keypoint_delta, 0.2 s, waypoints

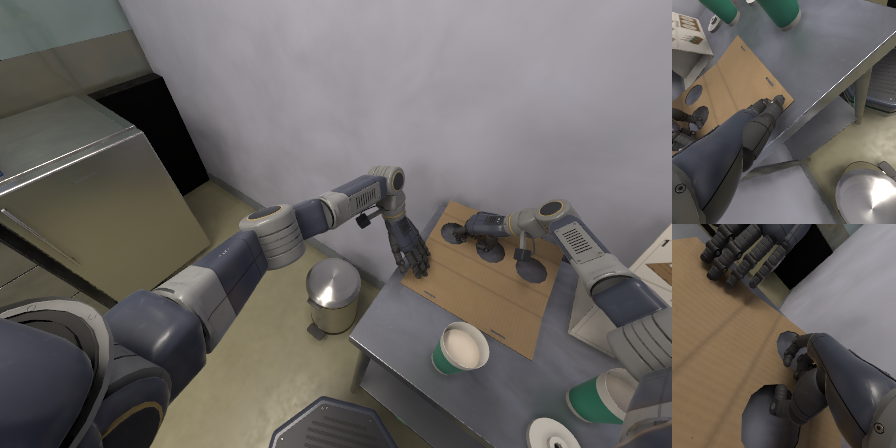R 395 640 461, 6 99 13, -81 -2 58, 14, tips 17 26 106, 22 66 107, 7 44 70, -9 40 61, -21 40 56. L 155 635 428, -15 97 19, -72 -24 66, 30, tips 55 -104 74, 27 -143 97, 4 -154 101, -18 -145 98, -40 -125 83. Base. Camera 650, 0 77 64, 100 0 0

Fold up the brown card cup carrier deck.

R501501500488500506510501491t501517494i499482491m500500497r500500497l500500497 L507522492487491503464492523t499500500i500500499m502523520r500500500l499499500 B500500500
